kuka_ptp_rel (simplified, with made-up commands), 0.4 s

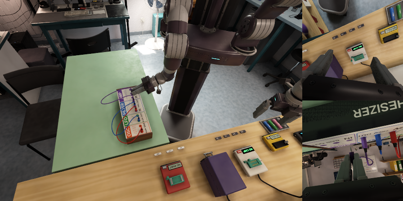R joints -14 62 49 100 60 -79 30, 337 -316 114, 52 -75 -42, 83 56 1, 10. L joints 23 19 28 103 0 30 -23, 390 328 264, 0 0 -100, 0 100 0, 94. Torso joints 910. Base. Camera 842 -65 765, -59 -16 -79, -32 95 4

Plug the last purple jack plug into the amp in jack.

R: PTP_REL {A1 0.37, A2 0.14, A3 0.07, A4 -0.10, A5 -0.32, A6 -0.22, A7 0.00}
R: GRIP(0.2)
